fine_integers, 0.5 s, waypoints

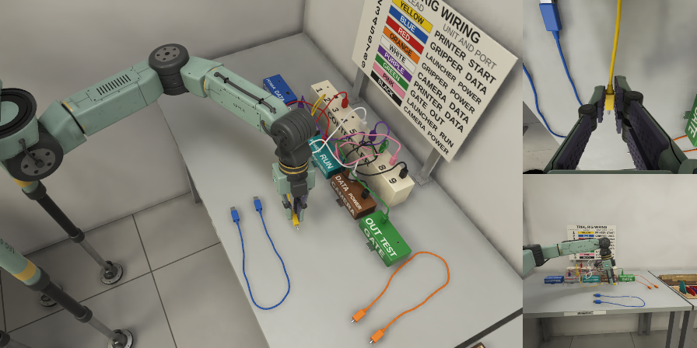R 750 -239 70, -1 -21 -98, 100 -8 1, 11. Base. Camera 523 -655 896, 19 54 -82, 94 -33 0
74963,-23869,6959,21926,20269,-2249,1085,0,0,0

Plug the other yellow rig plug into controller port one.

75771,-20501,14276,27449,15413,514,0,-5,-3,-1
